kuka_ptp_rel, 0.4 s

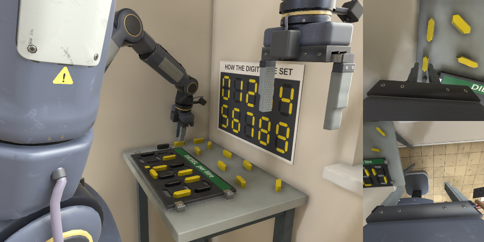R joints -24 13 -5 91 -18 83 22, 422 -169 277, 0 0 -100, 0 -100 0, 110. L joints 13 44 -15 73 -28 52 -7, 539 473 36, 1 26 -97, 0 -97 -26, 24. Torso joints 536. Base. Camera 102 -439 360, 42 87 -25, 90 -44 0

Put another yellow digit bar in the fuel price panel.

L: PTP_REL {A1 0.52, A2 1.91, A3 -0.24, A4 0.28, A5 -0.17, A6 -2.22, A7 0.74}
